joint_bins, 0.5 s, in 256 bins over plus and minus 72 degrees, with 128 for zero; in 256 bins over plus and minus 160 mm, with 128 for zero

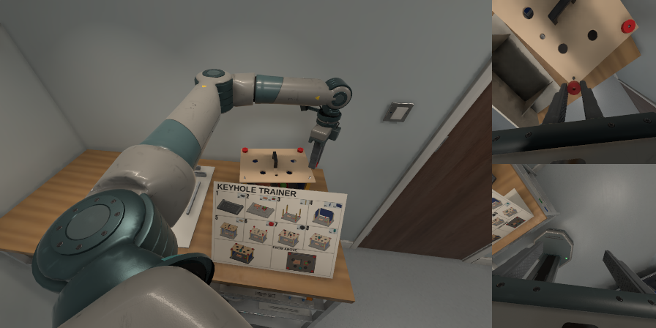R joints 130 47 -98 116 -57 97 -112, 467 -234 502, 0 0 -100, 0 -100 0, 128. L joints 94 43 -95 90 -87 88 147, 666 289 255, 0 0 -100, 98 19 0, 26. Torso joints 838. Base. Head 47 41. Camera 113 62 722, 51 56 -66, 74 -68 0

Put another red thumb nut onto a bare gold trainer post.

128 128 128 128 128 128 128 255 121 128 126 128 123 121 128 0 128 128 128 128 128 128
